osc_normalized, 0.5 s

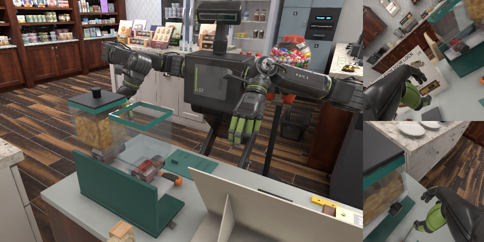R 519 -133 194, 21 34 -91, 26 -92 -29, 58, tips 15 10 125, 24 83 125, 6 83 125, -10 41 66, -22 39 60. L 453 266 231, 16 0 -99, -98 -7 -16, 38, tips 15 -21 124, 23 -74 125, 6 -73 125, -10 -40 66, -21 -39 59. Base. Camera 1039 441 563, -77 -48 -43, -54 84 2

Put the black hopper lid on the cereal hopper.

[0.000, 0.002, 0.000, 0.000, 0.000, 0.000, -0.22, 0.000, 0.000, 0.000, 0.000, 0.000, 0.000, 0.000, 0.000, 0.000, 0.000, 0.000, 0.000, 0.000, 0.000, 0.000, -0.172, 0.453, -0.503, 0.001, 0.135, -0.021, 0.20, 0.000, 0.000, 0.000, 0.000, 0.000, 0.000, 0.000, 0.000, 0.000, 0.000, 0.000, 0.000, 0.000, 0.000, 0.000, 0.000, 0.000, 0.000]
